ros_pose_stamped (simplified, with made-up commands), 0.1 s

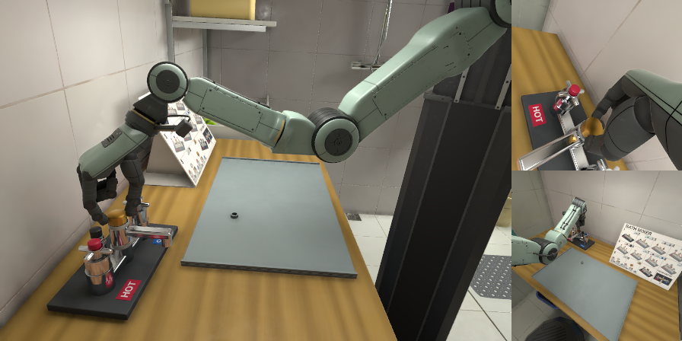R 699 -391 124, 0 0 -100, 98 -21 0, 15, tips 17 32 149, 22 79 150, 8 54 84, -13 50 74. Base. Camera 896 143 456, -67 -62 -41, -69 72 5
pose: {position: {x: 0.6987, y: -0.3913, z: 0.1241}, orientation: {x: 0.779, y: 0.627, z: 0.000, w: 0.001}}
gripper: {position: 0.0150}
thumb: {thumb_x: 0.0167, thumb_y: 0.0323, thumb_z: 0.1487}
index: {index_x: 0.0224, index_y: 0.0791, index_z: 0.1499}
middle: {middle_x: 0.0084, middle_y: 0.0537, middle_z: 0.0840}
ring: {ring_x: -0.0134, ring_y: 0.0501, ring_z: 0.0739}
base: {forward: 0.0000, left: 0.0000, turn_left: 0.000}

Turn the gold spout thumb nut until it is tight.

pose: {position: {x: 0.6984, y: -0.3905, z: 0.1249}, orientation: {x: 0.779, y: 0.627, z: 0.000, w: 0.001}}
gripper: {position: 0.0152}
thumb: {thumb_x: 0.0196, thumb_y: 0.0299, thumb_z: 0.1487}
index: {index_x: 0.0205, index_y: 0.0816, index_z: 0.1499}
middle: {middle_x: 0.0084, middle_y: 0.0537, middle_z: 0.0832}
ring: {ring_x: -0.0134, ring_y: 0.0501, ring_z: 0.0733}
